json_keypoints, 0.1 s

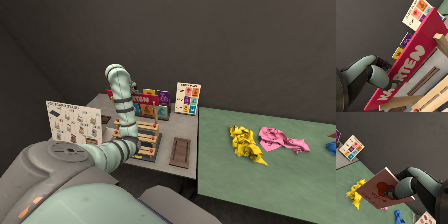R 451 -329 580, 16 5 -99, 95 25 17, 3, tips 13 31 105, 21 46 106, 6 47 106. L 422 451 370, -3 23 -97, -95 -30 -4, 20, tips 13 -23 105, 20 -56 106, 5 -56 106. Base. Head 28 44. Camera 69 38 746, 63 34 -70, 47 -88 0
{"right": {"points": [431.7, -335.0, 697.8, 439.9, -332.4, 577.6, 461.9, -326.5, 581.4], "thumb": [13.1, 30.6, 104.8], "index": [20.6, 45.8, 106.0], "middle": [5.9, 46.7, 105.5]}, "left": {"points": [426.1, 423.7, 486.8, 402.9, 445.4, 369.4, 441.0, 457.5, 370.9], "thumb": [13.2, -23.1, 104.8], "index": [19.8, -55.9, 105.9], "middle": [5.4, -55.6, 105.7]}, "base": [0.0, 0.0, 0.000], "head": [0.489, 0.772]}

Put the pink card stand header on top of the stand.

{"right": {"points": [431.6, -335.0, 698.0, 441.4, -331.9, 578.0, 460.5, -326.9, 581.4], "thumb": [13.6, 34.9, 103.7], "index": [20.0, 43.5, 105.2], "middle": [5.7, 44.9, 104.8]}, "left": {"points": [427.2, 417.5, 512.4, 403.9, 439.3, 395.1, 441.9, 451.4, 396.5], "thumb": [12.2, -23.1, 104.8], "index": [19.5, -56.4, 106.1], "middle": [5.4, -55.7, 105.6]}, "head": [0.487, 0.772]}
